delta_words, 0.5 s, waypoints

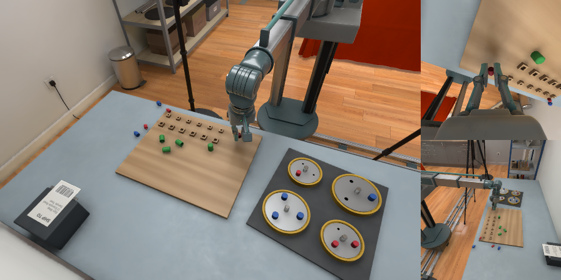R 56 580 524, -1 99 12, -99 0 -12, 12. Base. Camera 633, -5 75 66, 100 7 0

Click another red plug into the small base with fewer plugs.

R right 91 up 18 near 43 tipnear 40 tipright 4 close 12 B500500500
